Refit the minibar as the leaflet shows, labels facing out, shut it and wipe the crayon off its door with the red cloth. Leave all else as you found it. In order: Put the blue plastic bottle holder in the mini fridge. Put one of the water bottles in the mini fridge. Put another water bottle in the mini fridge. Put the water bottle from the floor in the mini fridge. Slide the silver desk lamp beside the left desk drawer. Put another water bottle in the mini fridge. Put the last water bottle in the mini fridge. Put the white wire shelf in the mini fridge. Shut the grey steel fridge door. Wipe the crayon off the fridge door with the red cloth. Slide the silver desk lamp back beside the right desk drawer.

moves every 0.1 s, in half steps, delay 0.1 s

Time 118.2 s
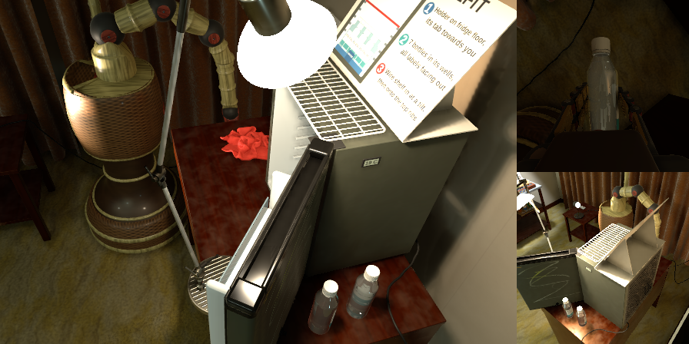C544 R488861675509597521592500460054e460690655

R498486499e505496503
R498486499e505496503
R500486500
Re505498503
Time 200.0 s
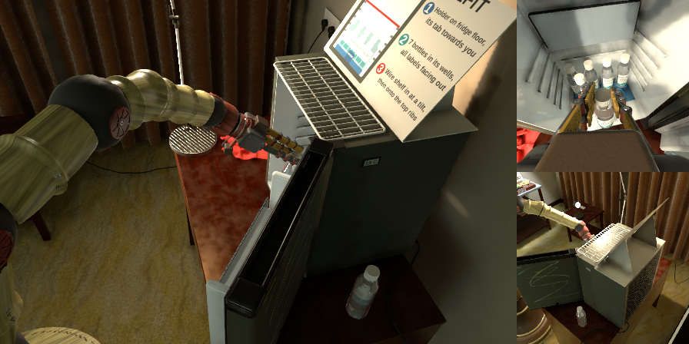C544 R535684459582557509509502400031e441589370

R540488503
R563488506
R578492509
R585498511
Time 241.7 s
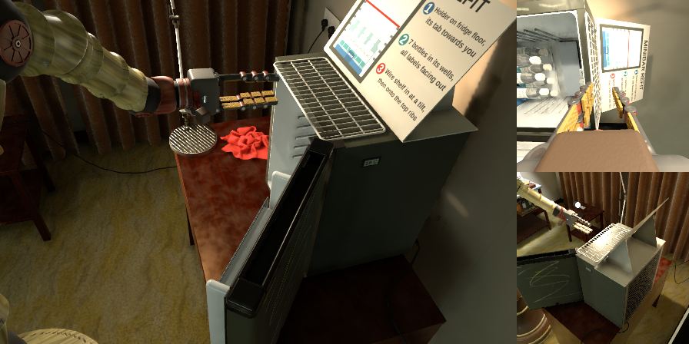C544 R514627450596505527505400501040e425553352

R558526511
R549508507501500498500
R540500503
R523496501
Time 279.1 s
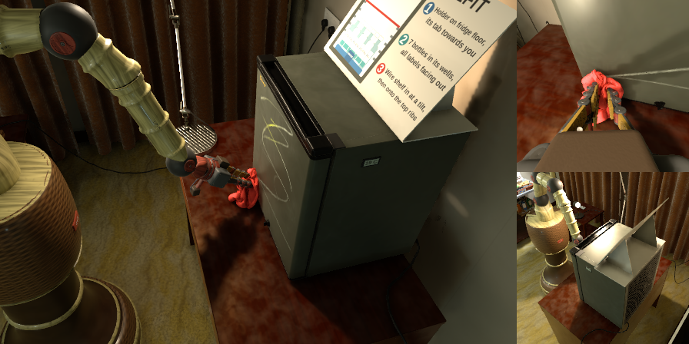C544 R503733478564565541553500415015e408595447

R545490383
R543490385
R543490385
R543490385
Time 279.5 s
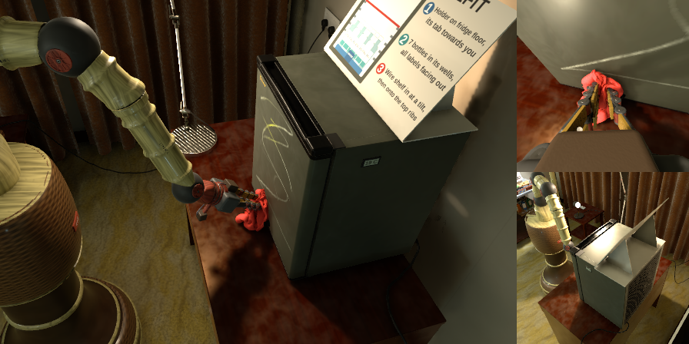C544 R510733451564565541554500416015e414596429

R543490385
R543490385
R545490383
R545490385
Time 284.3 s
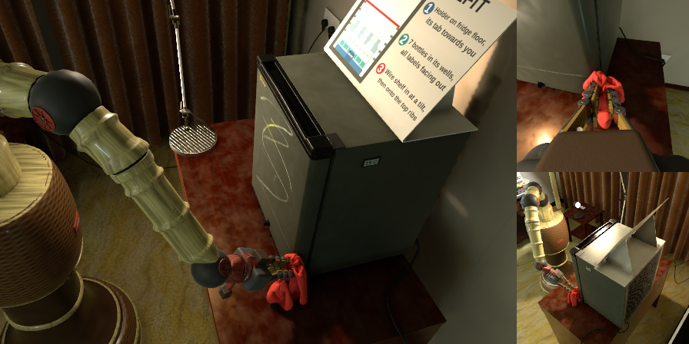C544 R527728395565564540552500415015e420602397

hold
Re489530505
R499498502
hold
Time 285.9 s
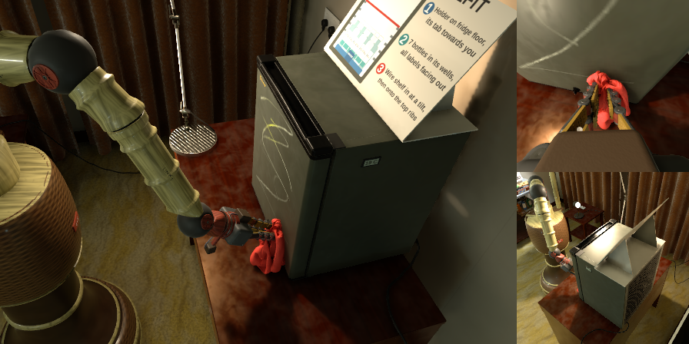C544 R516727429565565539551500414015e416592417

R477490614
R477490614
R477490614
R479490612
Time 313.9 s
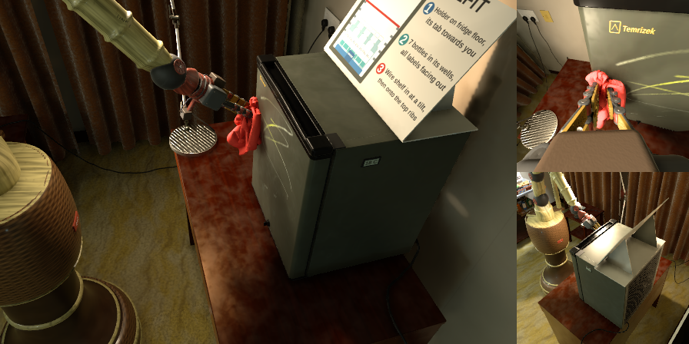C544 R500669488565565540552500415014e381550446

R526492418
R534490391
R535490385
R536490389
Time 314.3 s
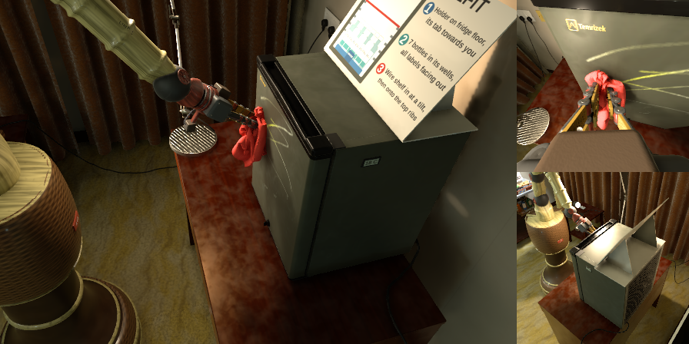C544 R504668472565565541553500415014e383550441

R534490391
R534490391
R534488391
R534490391
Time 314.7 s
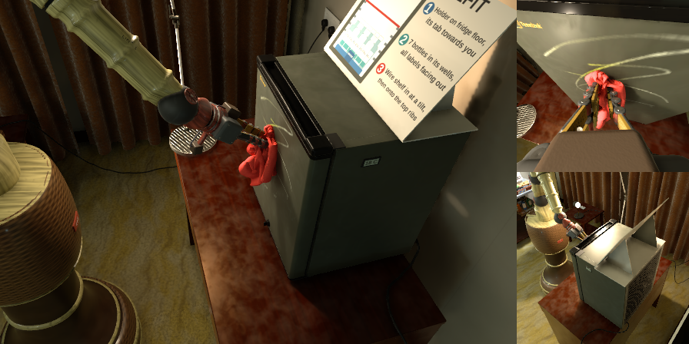C544 R510668450564565541553500415014e387551432

R536490391
R536490391
R536488391
R534488391
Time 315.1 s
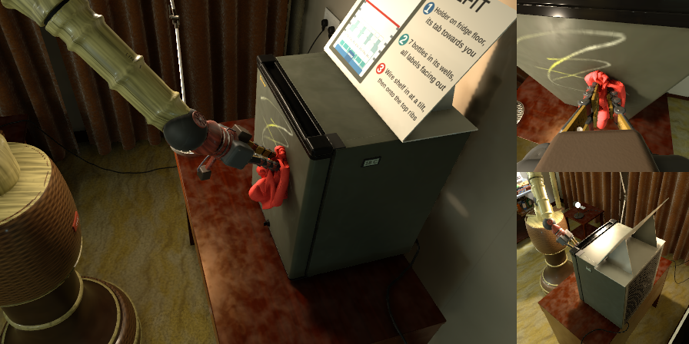C544 R517667425564565541553501415014e393555420

R532490406
R510492479
R487492560
R473488615
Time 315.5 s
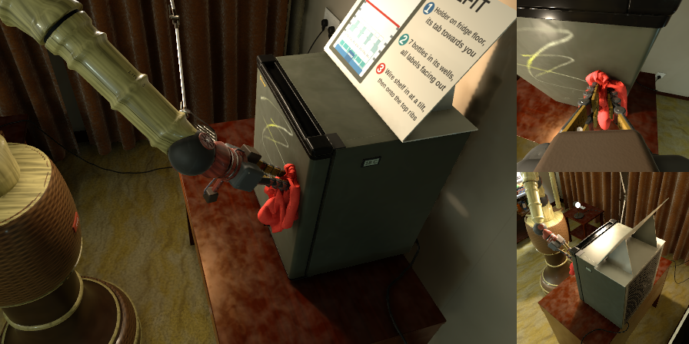C544 R518666418565565540552501415014e394556418

R468488629
R469490622
R471494615
R473494613
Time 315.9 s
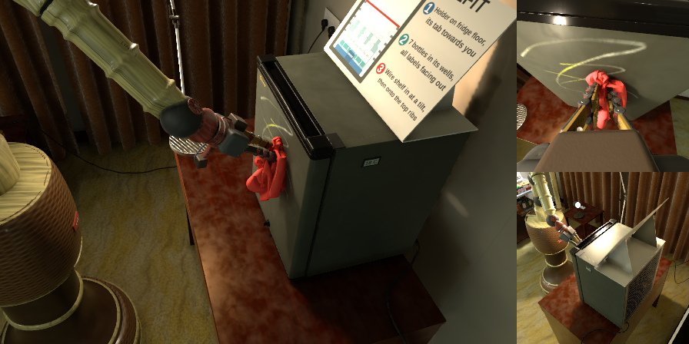C544 R512665443565565539552500414014e388551429

R470492618
R468490620
R470490620
R470492620
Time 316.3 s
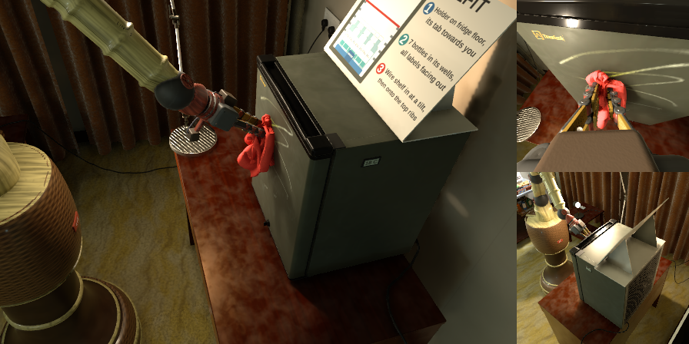C544 R506664466565565539552500414014e382548438

R470492618
R470492618
R475490602
R495490532
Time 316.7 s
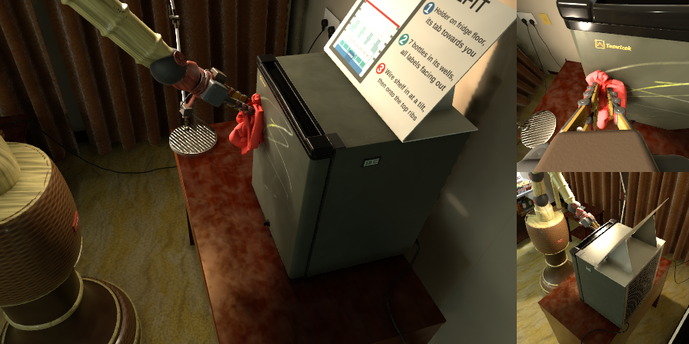C544 R499663488565565539552499414014e377547446

R517488451
R532490398
R535490385
R534490389
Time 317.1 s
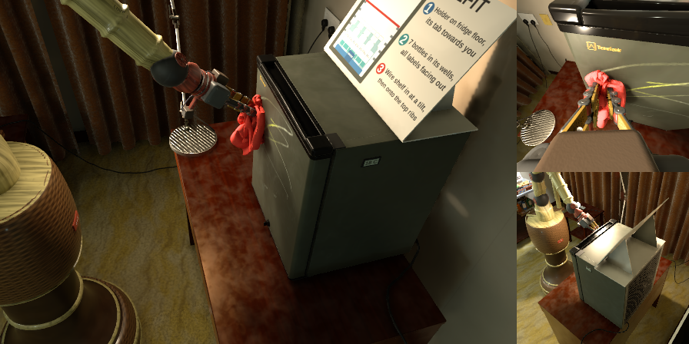C544 R503662474565565541553500415014e380547441

R533488396
R533490396
R535490393
R536490391
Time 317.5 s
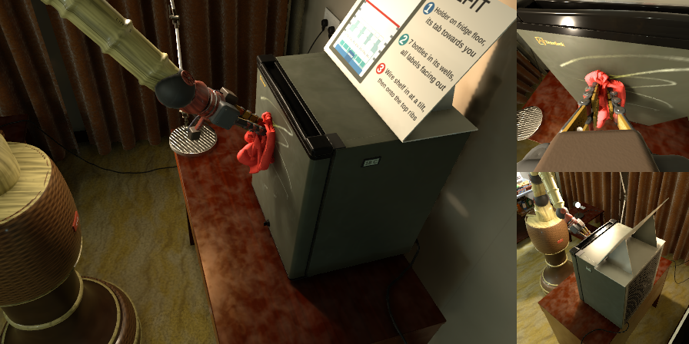C544 R509661453564565541553500415014e384548433

R534490389
R536488391
R535490393
R535490393
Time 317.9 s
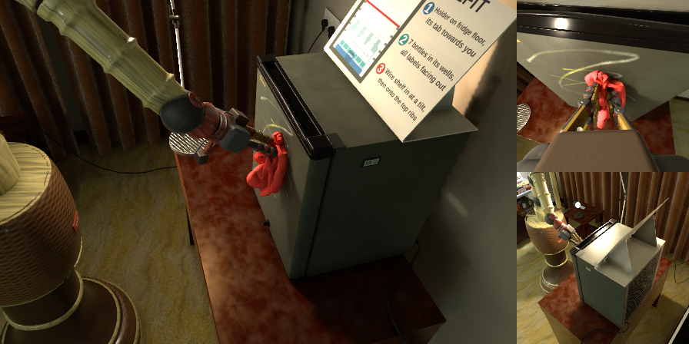C544 R515660431564565541553501415014e389551424

R530490407
R511490477
R490490556
R475488606
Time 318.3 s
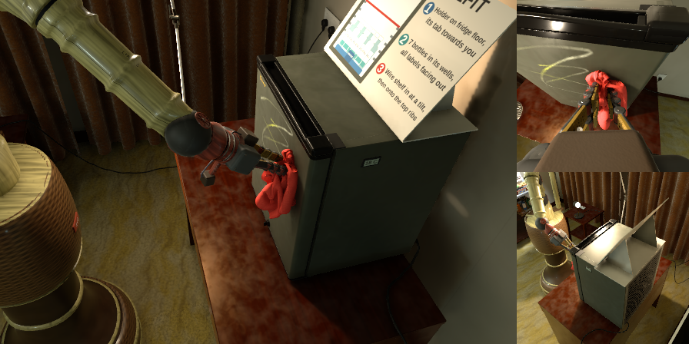C544 R517660424565565540552501415014e390552421

R470490620
R471492615
R474494607
R473492605
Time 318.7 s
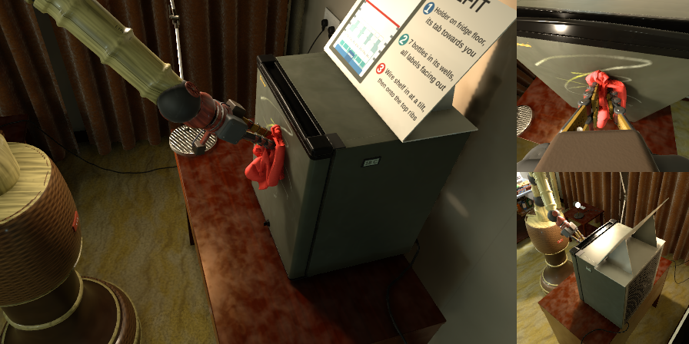C544 R511658446565565539552500414014e384548431

R474492609
R473490611
R473492611
R473490611
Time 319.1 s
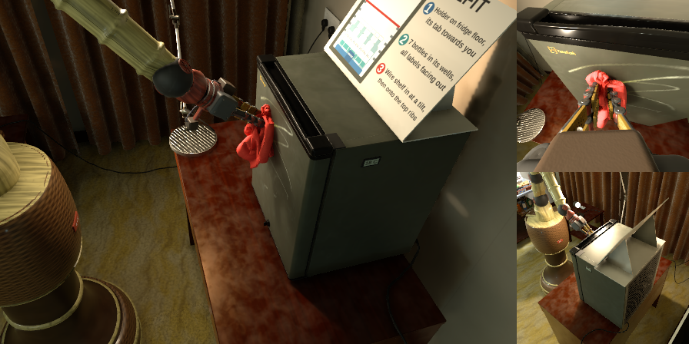C544 R505658468565565539552500414014e378546439

R472492609
R472490609
R474492600
R485492567
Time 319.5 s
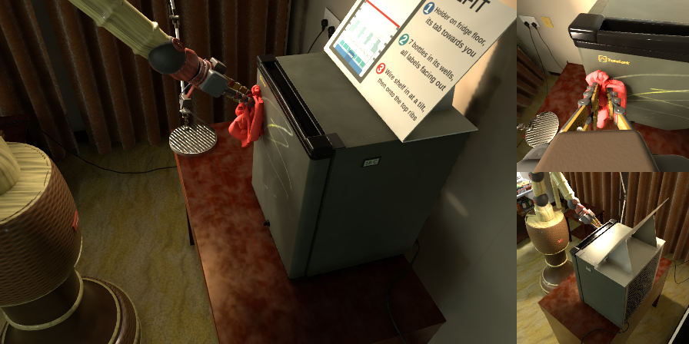C544 R499657489565565539552499414014e374545446

hold
hold
R503496497
hold
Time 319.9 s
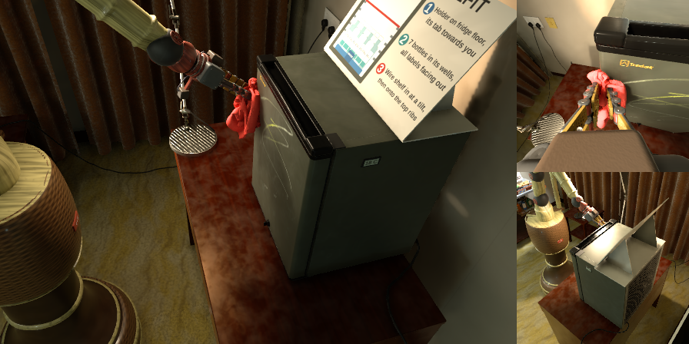C544 R498657493565565540552500415014e374545447

R510494473
R521492431
R532492398
R537490385
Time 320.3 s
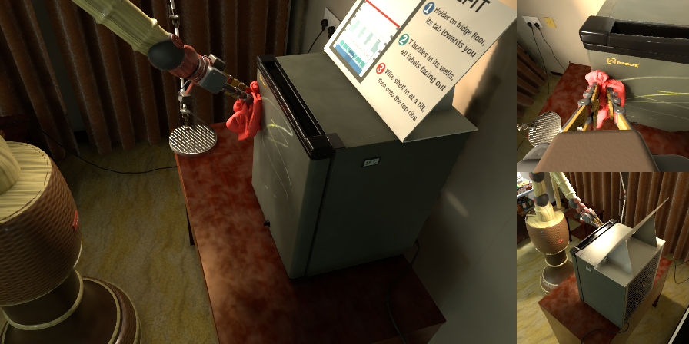C544 R501656482565565540553500415014e375545443

R537490385
R536488389
R534488391
R534490389
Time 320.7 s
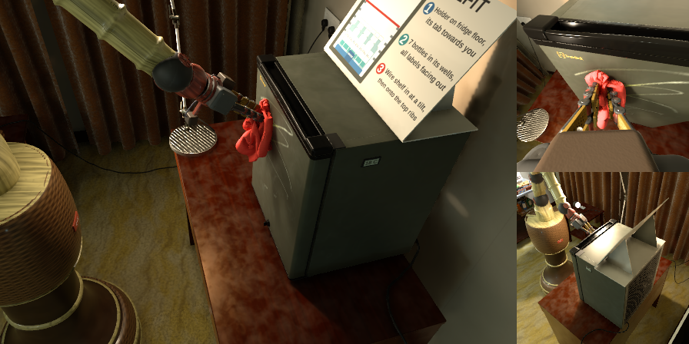C544 R507655459564565541553500415014e379546435

R535490387
R538490389
R536490389
R536490389
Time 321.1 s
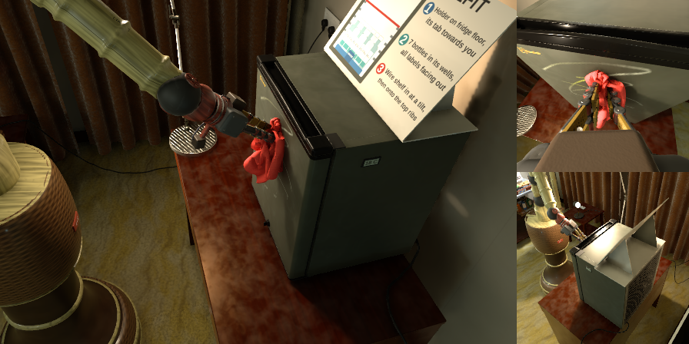C544 R513655440564565541553501415014e383548429

R536490389499502496500
R536490391
R522490444
R498490527
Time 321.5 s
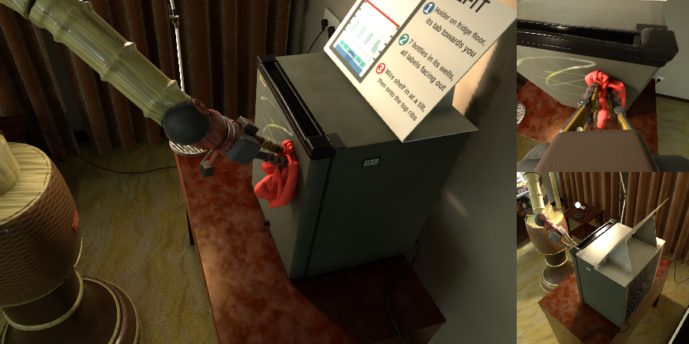C544 R519654417564565541553501415014e390552419

R479490595
R470488620
R470490620
R473494613
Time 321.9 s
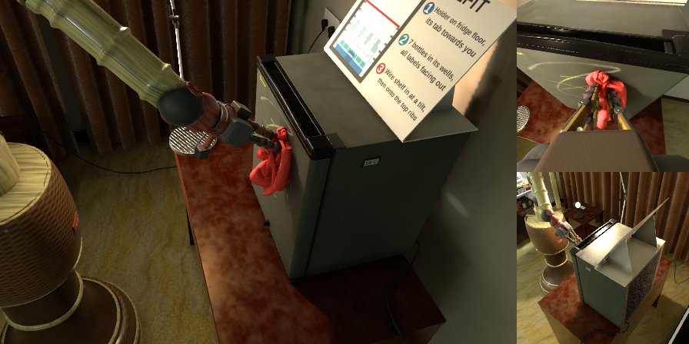C544 R513652437566564539552499414014e383548428

R473494611
R473492611
R471490614
R471490615
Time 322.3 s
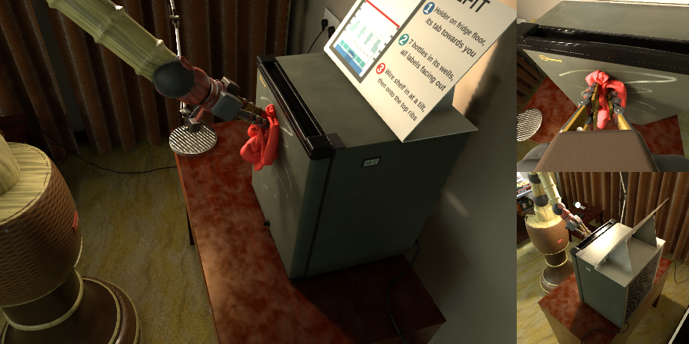C544 R507652459565564539552500415014e377545436

R471490615
R471492614
R473492611
R473492611
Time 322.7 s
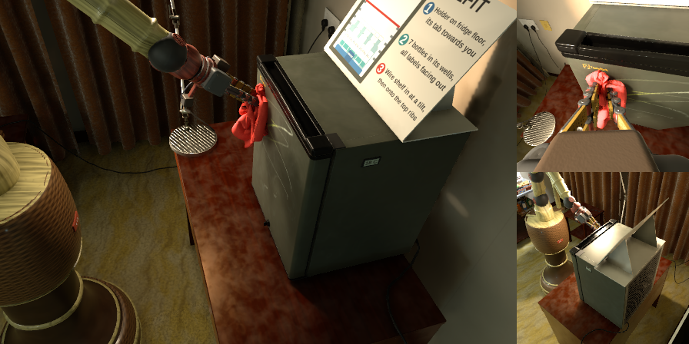C544 R501651481566564539552499415014e372543443

R487492558
R511490475
R528488409
R536488381
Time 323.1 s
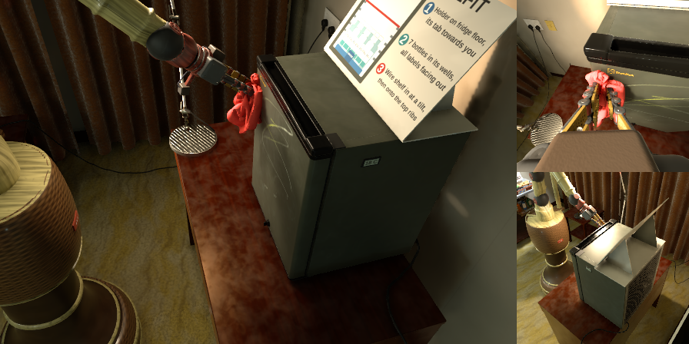C544 R500650485565565540553499415014e371543444

R536490383
R535490387
R534490389
R535490387
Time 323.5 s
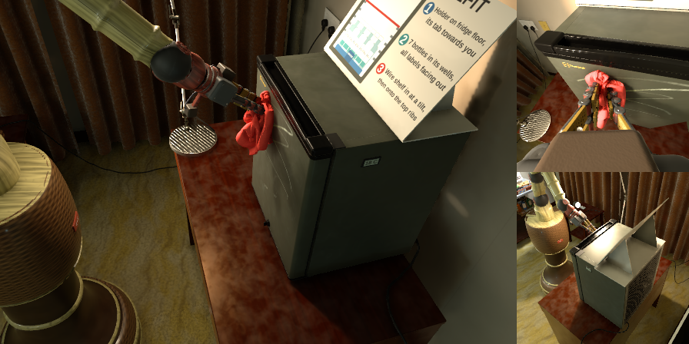C544 R507649459565564541553500415014e376544435

R537490387
R535490387
R535490387
R536490389
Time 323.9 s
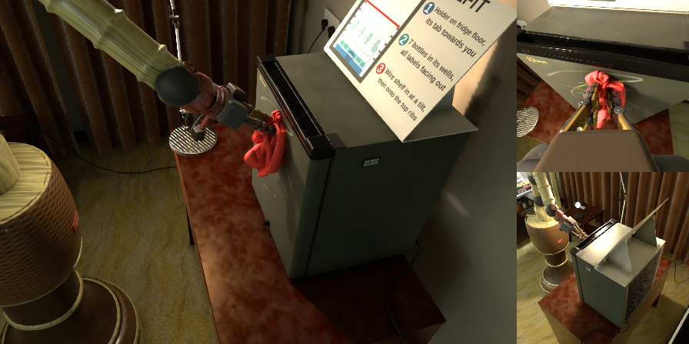C544 R513648439564565541553500415014e380546429

R536490389
R536490389
R520490444
R497492530
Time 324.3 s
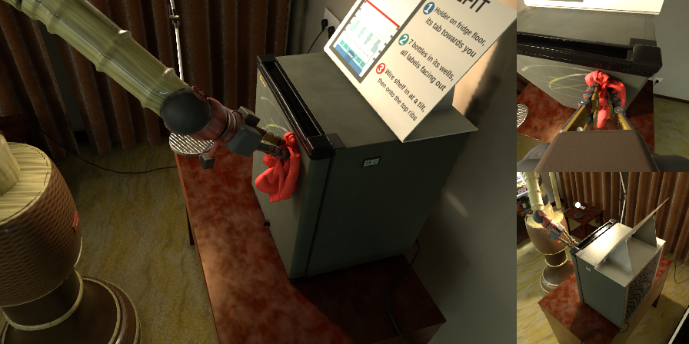C544 R519647416564565541553501415014e387551419

R478490600
R468488629
R468490629
R470494620
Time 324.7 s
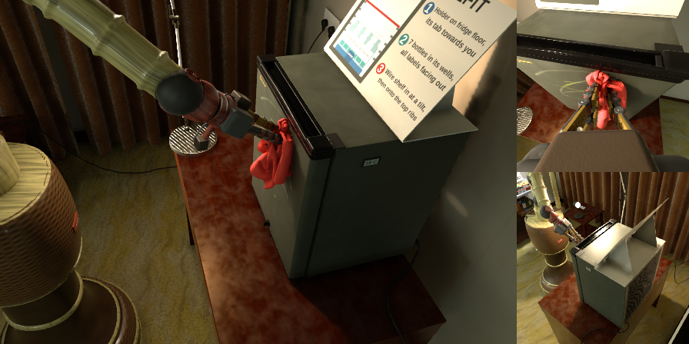C544 R514646434566564539552499414014e382547426

R471494615
R472492617
R470492620
R470492620
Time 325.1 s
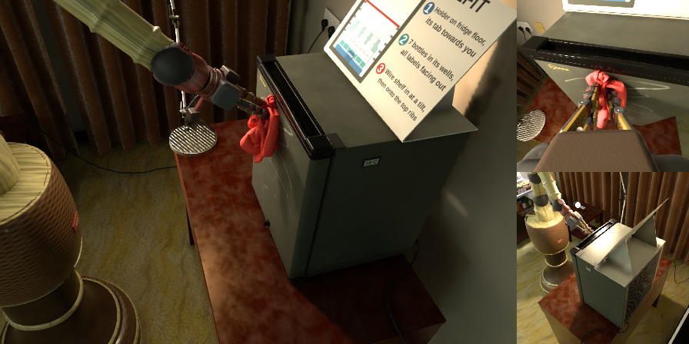C544 R507646460565565539552499415014e374543436

R471492622
R470490620
R478492591
R490492545
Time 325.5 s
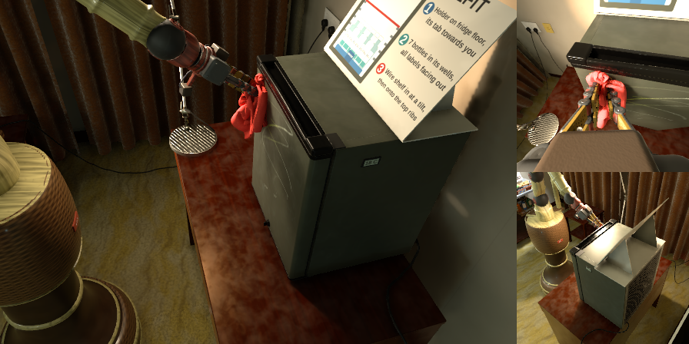C544 R501645483566565539552499414014e369541443

R501494512
hold
hold
R516494455
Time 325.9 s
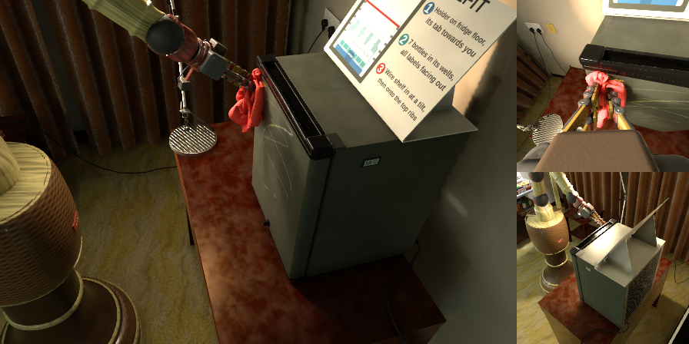C544 R501645484565564540553500415014e369541443

R528492409
R538492380
R539492376
R538494380
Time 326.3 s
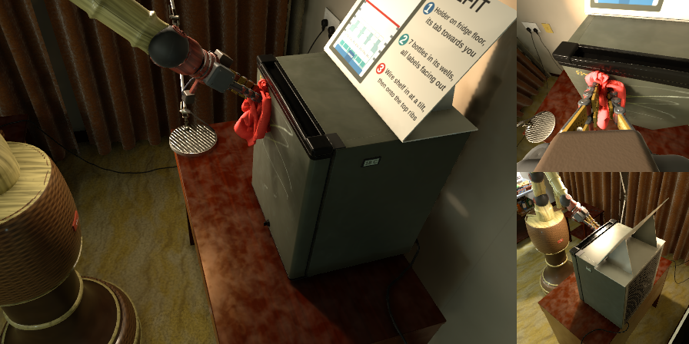C544 R506645464564565541553500415014e373543437

R536492383
R537492385
R536492383
R536494383
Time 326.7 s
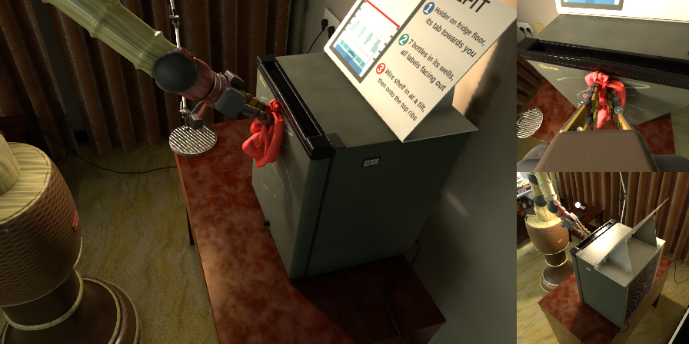C544 R512644441564565541553500415014e379545429

R538494382
R538492382
R534492398
R512494473
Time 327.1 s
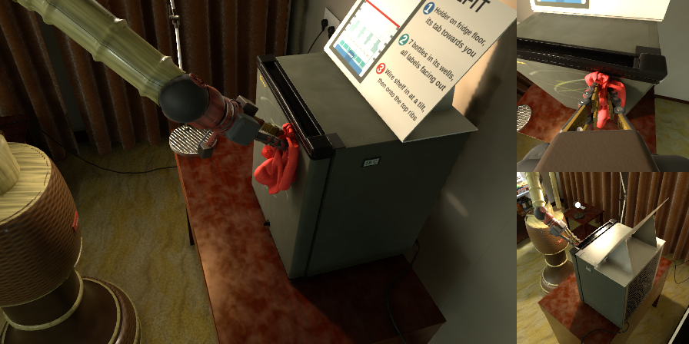C544 R519644417564565541553501415014e386549420

R489496558
R473494613
R468494627
R470496620
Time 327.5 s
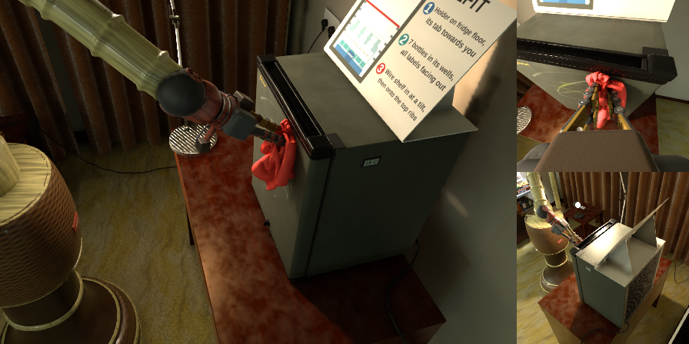C544 R514643433566564539552499415014e380546427

R473498613
R473498611
R471496615
R472494617
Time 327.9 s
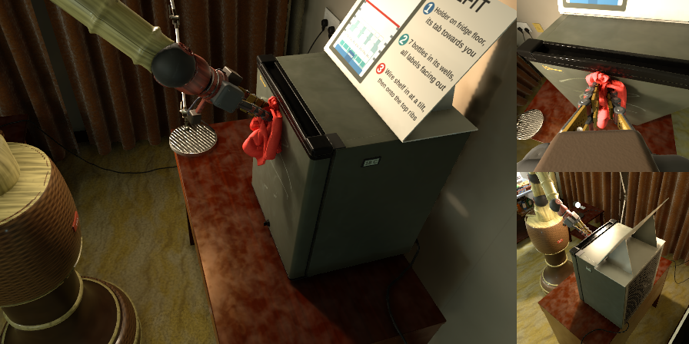C544 R509644452565565539552499415014e375544433

R472494617
R471496615
R474496609
R484496572
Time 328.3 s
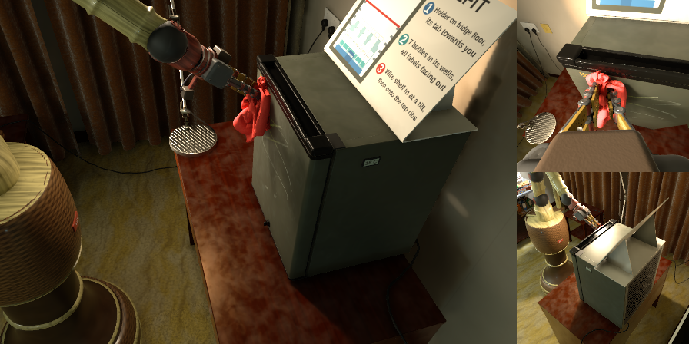C544 R502644478566565539552499414014e369541441

R495494530
hold
hold
hold
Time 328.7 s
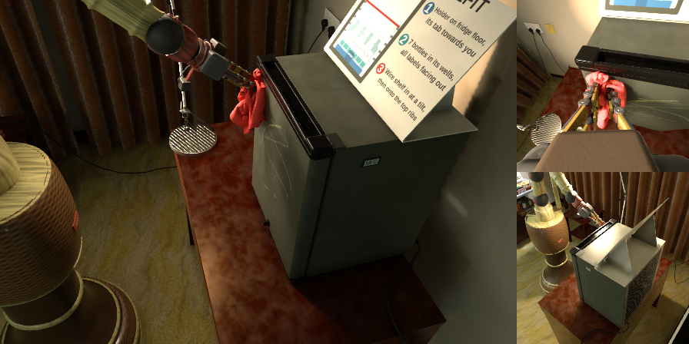C544 R501644482565565540553500415014e369541442

hold
hold
hold
hold
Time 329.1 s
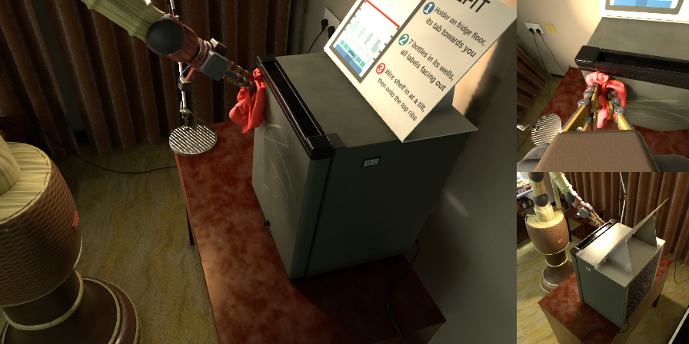C544 R501644482565565540552500415014e368541442

hold
hold
hold
hold
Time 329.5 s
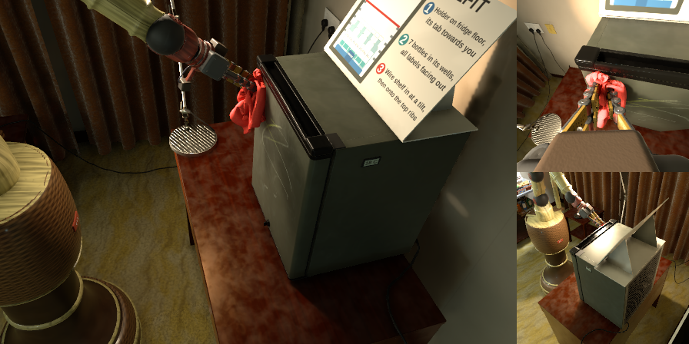C544 R501644482565565540553500415014e368541442

hold
hold
R500512516
R495530532
R492544543
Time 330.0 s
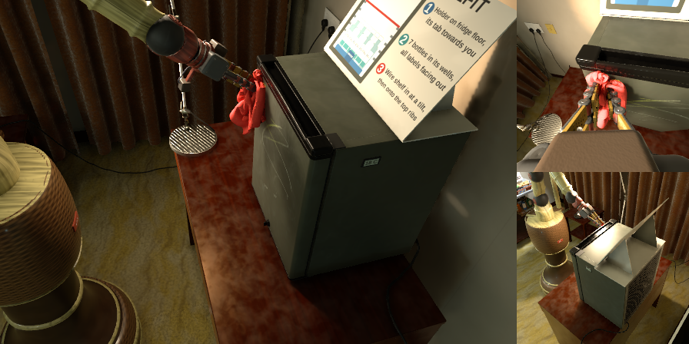C544 R500647484565564540552500415014e370542443

R494540534
R507526486
R521508433
R532500398
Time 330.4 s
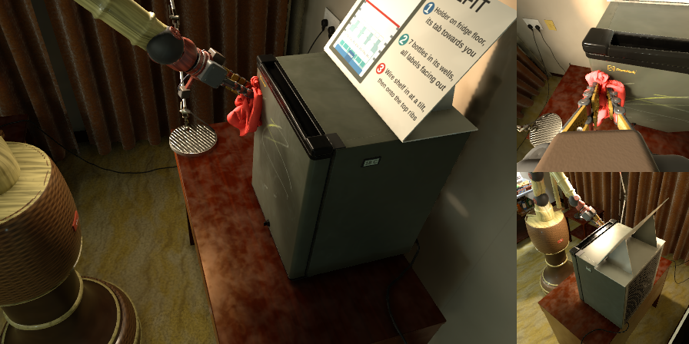C544 R501653483565564540553500415014e373544443

R534498391
R535498393
R534496398
R532498398
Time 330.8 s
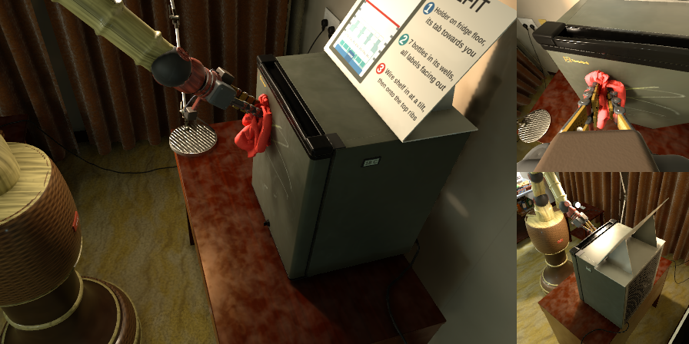C544 R507654462565564541553500415014e378546436

R534498398
R535498395
R533498396
R533498396
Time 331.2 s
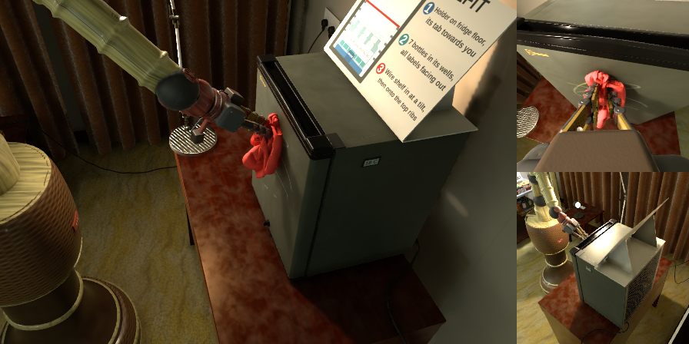C544 R512654441565565541553500415014e383548429

R534498398
R534498398
R531498411
R511500477
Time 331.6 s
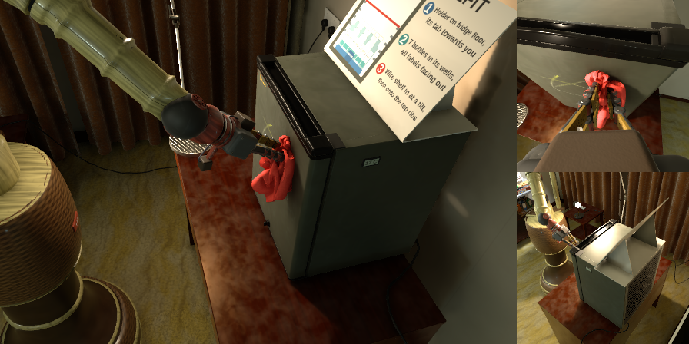C544 R518655421564565541553501415014e389552420

R491500551
R477500602
R473500615
R474502611
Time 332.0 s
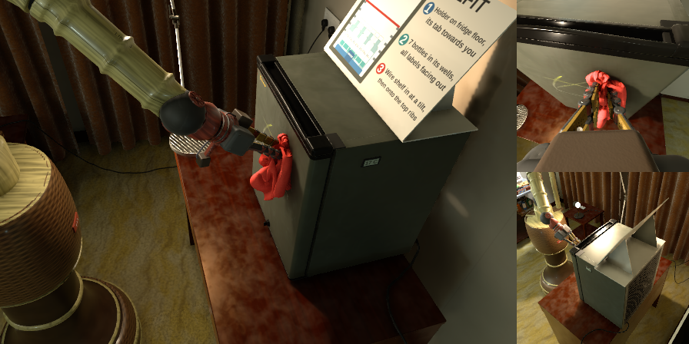C544 R514656435566564539552499415014e385549427

R475504604
R475502602
R475502604
R474502607
